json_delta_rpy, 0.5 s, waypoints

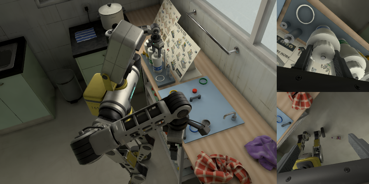R 368 -269 479, 0 0 -100, 0 -100 0, 110. L 105 570 193, 0 0 -100, -83 56 0, 46. Base. Camera 412 -639 1158, -26 63 -74, 96 26 -12

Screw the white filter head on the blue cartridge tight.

{"right": {"position": {"x": -0.3, "y": -0.1, "z": 0.0}}, "left": {"position": {"x": -0.3, "y": -0.9, "z": 0.0}, "rotation": {"roll": 0.0, "pitch": 0.0, "yaw": -1.6}, "grip": 0.54}}
